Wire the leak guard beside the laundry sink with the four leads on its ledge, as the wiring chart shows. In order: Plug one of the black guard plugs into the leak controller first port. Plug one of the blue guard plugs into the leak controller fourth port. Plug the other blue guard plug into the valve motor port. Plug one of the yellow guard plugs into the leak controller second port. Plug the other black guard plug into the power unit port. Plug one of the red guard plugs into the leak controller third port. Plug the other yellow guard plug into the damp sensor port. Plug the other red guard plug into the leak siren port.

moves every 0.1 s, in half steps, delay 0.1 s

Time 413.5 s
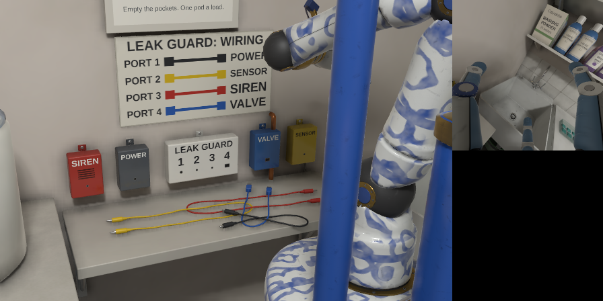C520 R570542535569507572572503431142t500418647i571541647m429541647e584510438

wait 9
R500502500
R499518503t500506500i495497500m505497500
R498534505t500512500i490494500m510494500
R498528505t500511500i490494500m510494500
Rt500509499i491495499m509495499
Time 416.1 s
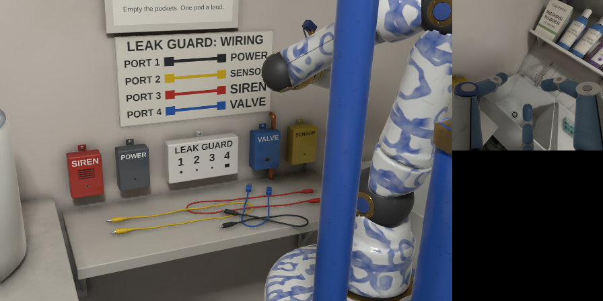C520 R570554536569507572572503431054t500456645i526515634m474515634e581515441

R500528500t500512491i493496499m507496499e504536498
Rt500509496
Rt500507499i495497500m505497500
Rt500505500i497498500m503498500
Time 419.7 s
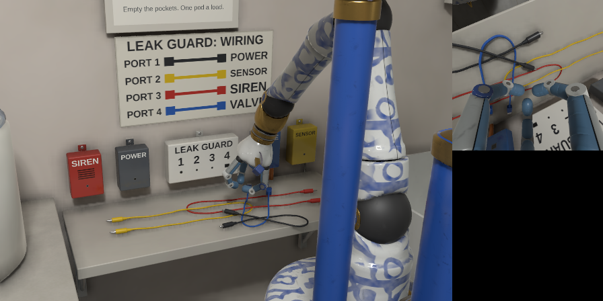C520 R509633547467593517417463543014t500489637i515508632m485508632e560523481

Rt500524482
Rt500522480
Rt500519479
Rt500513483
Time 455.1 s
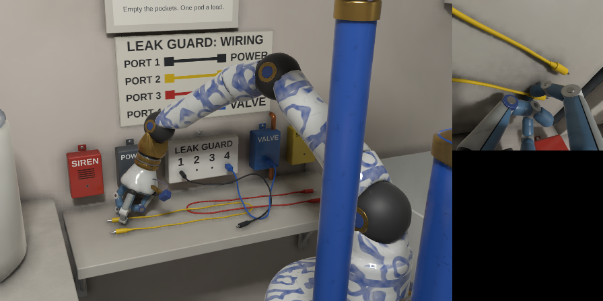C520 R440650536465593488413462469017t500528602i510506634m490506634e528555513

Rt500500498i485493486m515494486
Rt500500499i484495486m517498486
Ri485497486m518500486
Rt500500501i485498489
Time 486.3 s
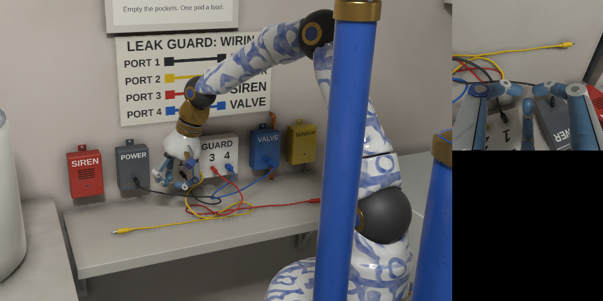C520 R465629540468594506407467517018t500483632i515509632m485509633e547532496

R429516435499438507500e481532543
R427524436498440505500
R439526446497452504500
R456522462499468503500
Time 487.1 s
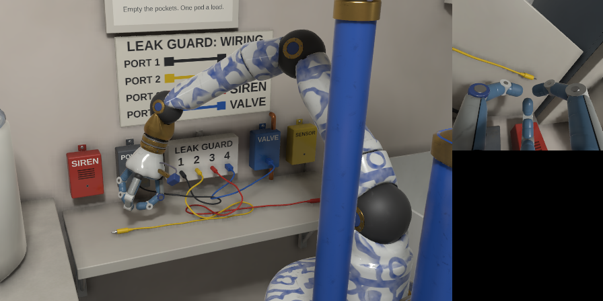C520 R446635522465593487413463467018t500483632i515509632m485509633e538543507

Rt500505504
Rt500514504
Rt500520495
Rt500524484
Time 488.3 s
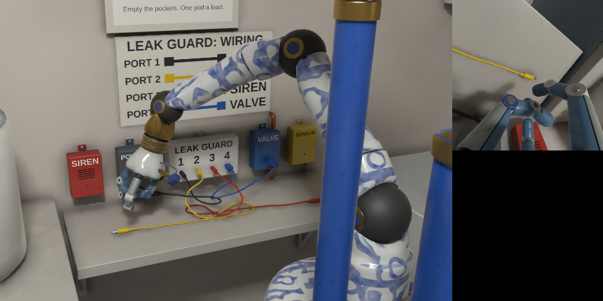C520 R446635522465593487413463468025t500528603i515509632m485509633e539543507

R498562496
R498560496
R501546497
R502528499
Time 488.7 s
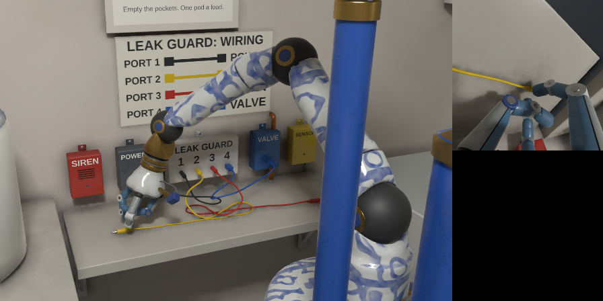C520 R446647522465593486413463468025t500529602i515509632m485509633e535547510

R500512500t500500499
R500508500
hold
hold
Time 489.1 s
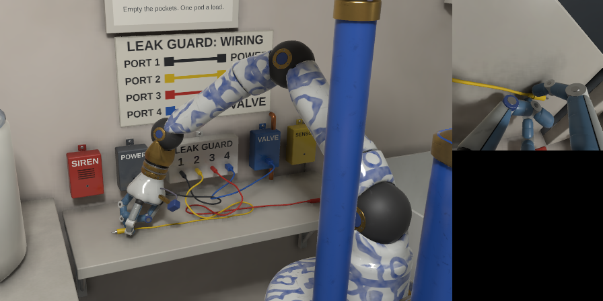C520 R446650522465593487413463468025t500529602i515509632m485509633e534549511

hold
Rt500500501i491495502m509495502
Ri486492490m514492489
Ri485492488m514491488
R500500500500502500500i486492486m514492486
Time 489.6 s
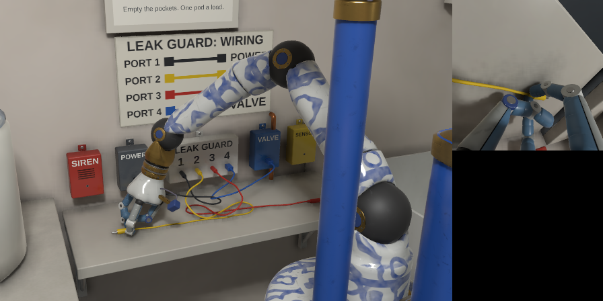C520 R446650522465593487413463468016t500529602i509505632m491505633e534549511

Ri485496486m515495486
Rt500500499i483500486m516499486
Rm516500487
hold
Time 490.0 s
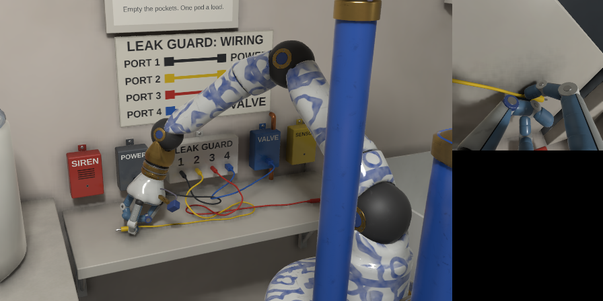C520 R446650522465593487413463468014t500529602i508499627m492499627e534549511

hold
R508482503500504500500
R515460508500508500500
R530428516502516499500
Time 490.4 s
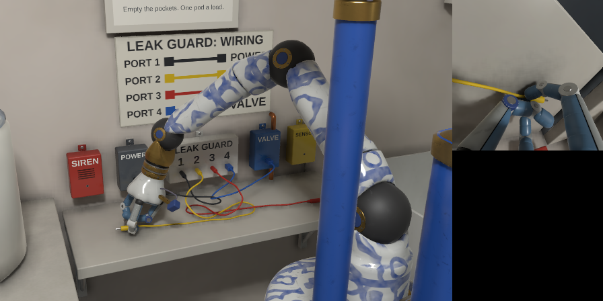C520 R446649522465593487412463469014t500529601i508500627m491500627e535548510

R544404525502522499500
R553392529500528500500
R558394531499530498500
R561398532499530498500
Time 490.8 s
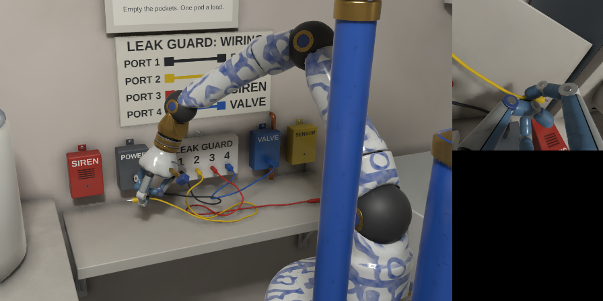C520 R455632527463593494409463482014t500528602i508500627m491500627e545537502

R564400533499530498500
R572408540499534498500
R581418544499538498500
R591434548498542496500
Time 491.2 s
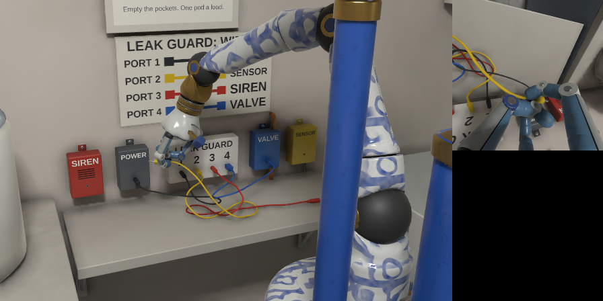C520 R468611534463593502407463503014t500529601i508500627m491500627e555527490

R599450553498544496500
R602466556499546498500
R608476558499548498500
R609484557498548496500
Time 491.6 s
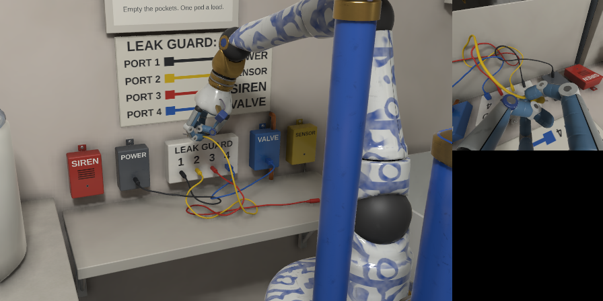C520 R487600545466593512412464532014t500529601i508500627m491500627e562523479

R608492558498546496500
R608500558498544496500
R608508558501542497500
R605520557501538497500
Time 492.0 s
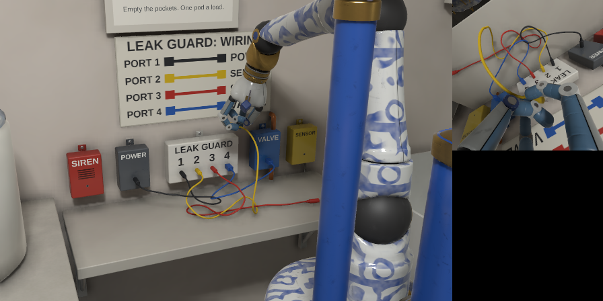C520 R510598558473594521427466559014t500528602i508500627m491500627e565521475

R602532556499534498500
R600542552499528498500
R598550551499526498500
R595554550501524497500
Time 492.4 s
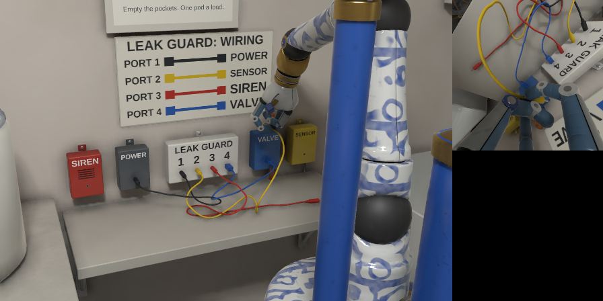C520 R531605570479594526443467575014t500529601i508500627m491500627e568522479

R593558551501524497500
R591564548501522497500
R588572545499520498500
R574584541500516500500
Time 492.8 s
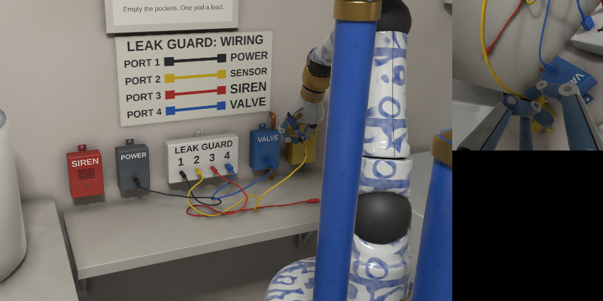C520 R551617581485595529457468584014t500528602i508500627m491500627e571526489

R558590540502512499500
R531570538502508499500
R507542537
R496518522
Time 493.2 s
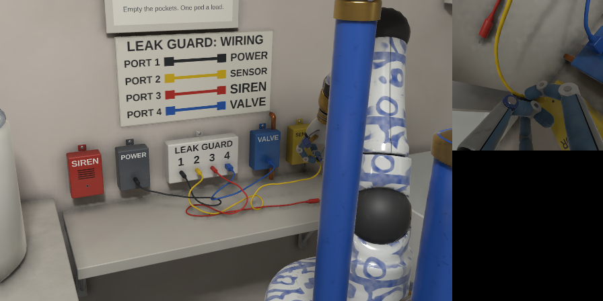C520 R563633590488595529465468588014t500529601i508500627m491500627e576532502

hold
hold
hold
hold
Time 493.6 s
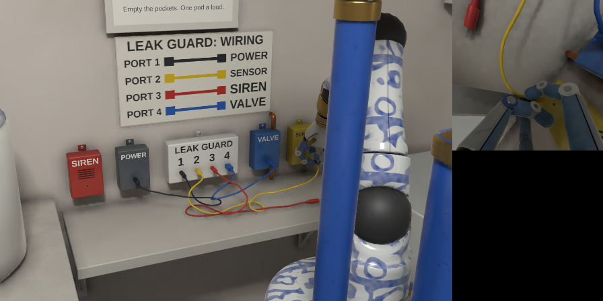C520 R563636593488595530465468588014t500529601i508500627m491500627e576534505

hold
R497496504499500498500
R496492509496498497500
R495490512494498496500
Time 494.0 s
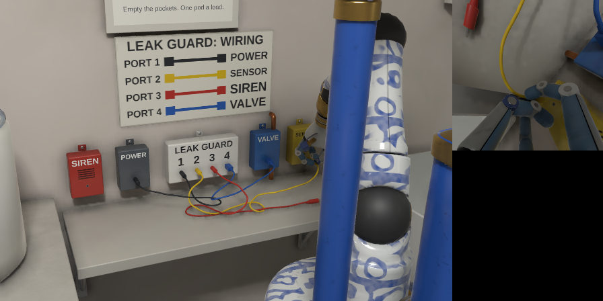C520 R563636593488595530465468588014t500528602i508500627m491500627e575534505

R496490511495498498500
R498494510
R498500510
R500506509
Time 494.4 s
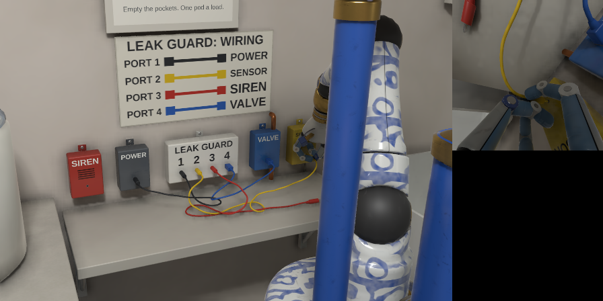C520 R562634595489596527463471589014t500529601i508500627m491500627e574535507

R500504509
R500500509
R497498508
R494498510
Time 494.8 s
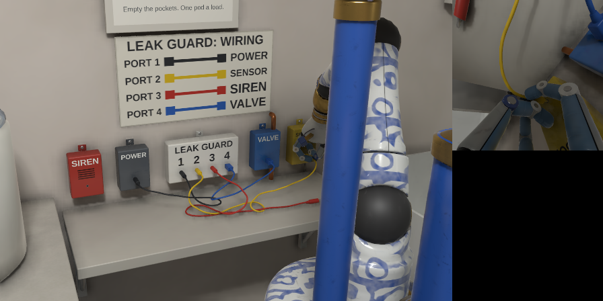C520 R562635597489596526463471589014t500528602i508500627m491500627e574537508

R491500513
R489500519
R489502519
R490500521
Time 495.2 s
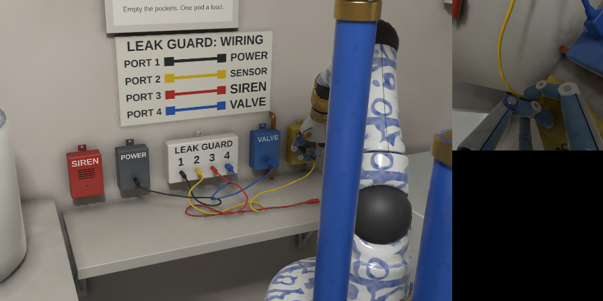C520 R561635599489596526464472589014t500529601i508498625m491498625e574538510

R489500523
R489502519
R490502516
R491504513t500501498
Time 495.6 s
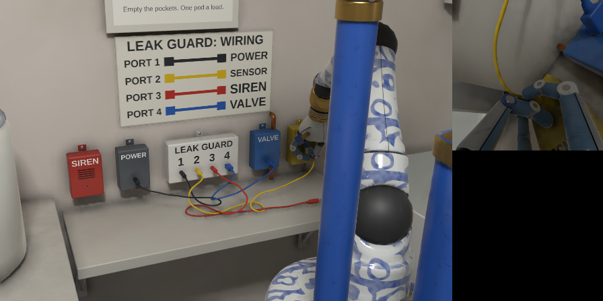C520 R560635600489596527464471588014t500527601i508496624m491496624e574539511

R494504510t500502495
R497500504t500501492
R499494498
R503494492t500499494
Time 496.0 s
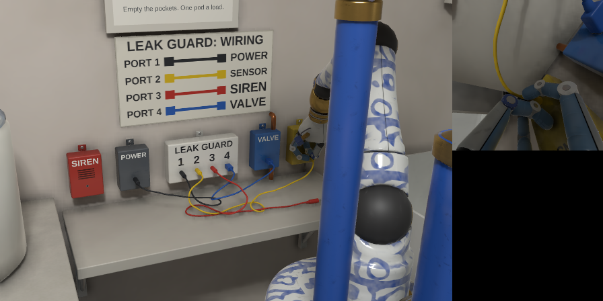C520 R560635601489595528464470588014t500527597i508496624m491496624e574539511

R504496491
hold
hold
R501498497
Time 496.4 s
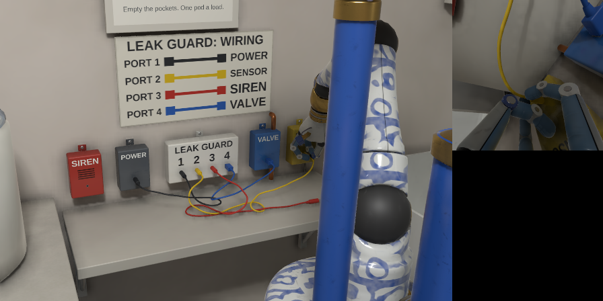C520 R560635599489596527463471588012t500526591i508500626m491500626e574538510

hold
Rt500491524i501504507m500504507
R499496503t500465539i507508507m494507507
R496496506t500463533i510510507m491510507
R496498506t500472517i509511504m492510504
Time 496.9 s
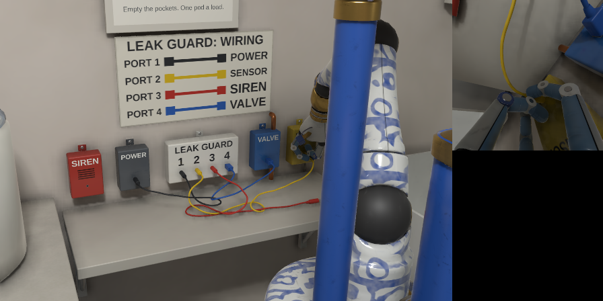C520 R561634599489596527464471589007t500514615i510502631m490502631e574538510

R500496500t500479508i504505501m496507501
R502492495t500482508i499500499m501500499
R504486491500502500500t500485507i497497498m502498498
R504480478500510500500m502497498
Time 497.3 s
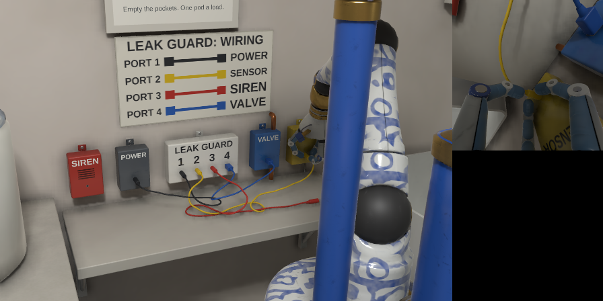C520 R560632599489596527463471589022t500483631i517511634m483511634e574537509

R505478466500520500500t500495503
R497484459503536501500t500502500
R492492457503550501500t500507498
R490494458504556500500t500507497
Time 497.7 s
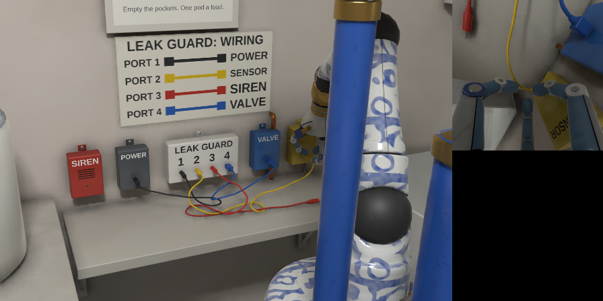C520 R561629593493596529477470593024t500475635i515509633m485509633e571533503

R489496461504556498500t500505498
R489498461502556499500
R486500460502556499500
R489500461504556498500
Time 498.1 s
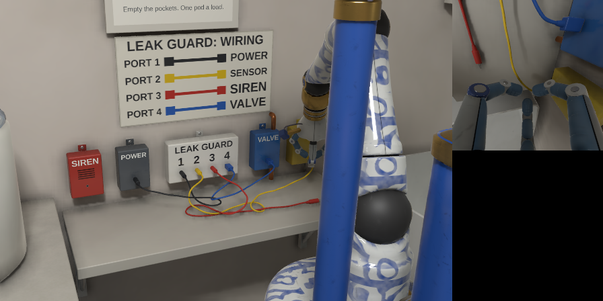C520 R559628585505595532515468594019t500482633i515509633m485508633e563528495

R487498462504558498500e476494479
R487500462504558498500
R489502461504556498500
R488504459503556496500
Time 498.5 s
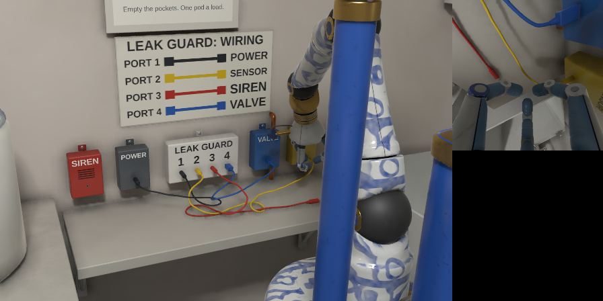C520 R557628578516594530546466582018t500483633i515509633m485508633e558527490

R487506457501558497500
R486516455501558497500
R486524455501554497500
R490526462501542497500
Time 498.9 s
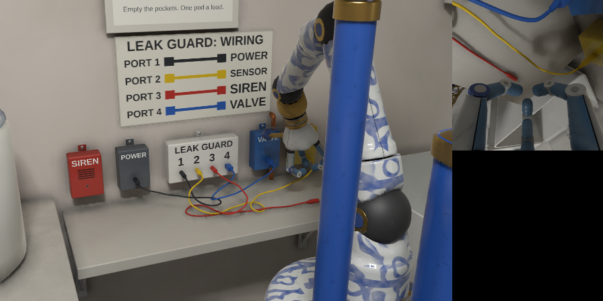C520 R555630567530593521577464552018t500483633i515509633m485508633e552527488

R493520472501530497500
R497512486
hold
hold
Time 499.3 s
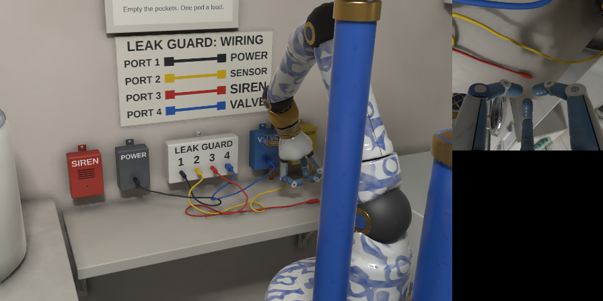C520 R554634561535592514586462533018t500483633i515509633m485508633e549528489

hold
Rt500506504
R500500500500502500500t500515503
Rt500520494
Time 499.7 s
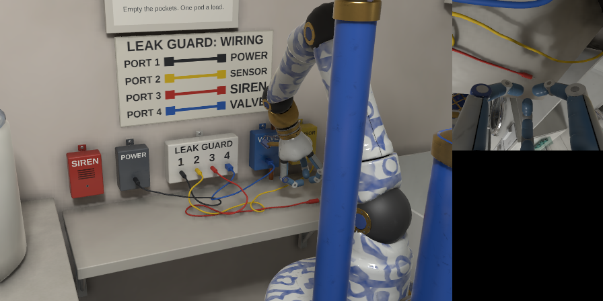C520 R554634561535593514586462534016t500486635i515509633m485508633e549528489

Rt500524484
Rt500523481
Rt500520479
Rt500516481
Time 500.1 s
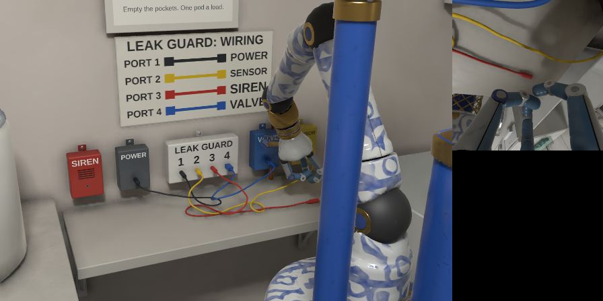C520 R554635561535593514587462533017t500516618i515509633m485508633e548528489

hold
hold
R500524500500498500500
R500550500
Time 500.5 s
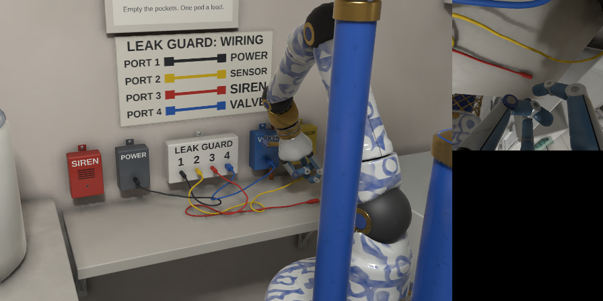C520 R554635561535593514586462533026t500528603i515509633m485508633e548528489

R501566502
R503566501501498502500
R502550499
R499528498
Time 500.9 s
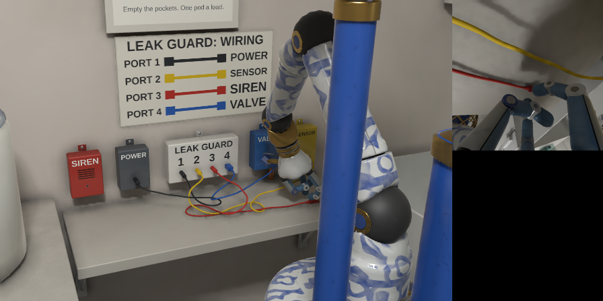C520 R554648561535593514586462534026t500529602i515509633m485508633e544533495

R500514500
R500508500t500500499
hold
hold
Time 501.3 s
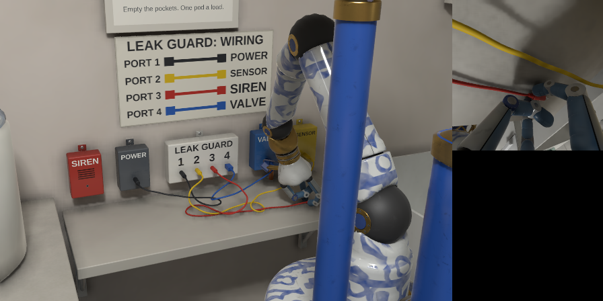C520 R554651561535593514586462534026t500529602i515509633m485508633e543534497

R500500500
hold
Rt500500501i491495502m509495502
Ri489493497m511494498
Ri488493494m515492488
Ri490494498m515492487
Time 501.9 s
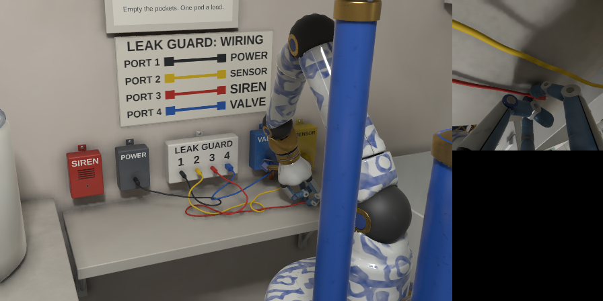C520 R554651561535593514586462534020t500529602i511507634m489506634e543534497

Ri485493486m515494486
Rt500500499i484495486m516497486
Ri485497487
Rm517501488
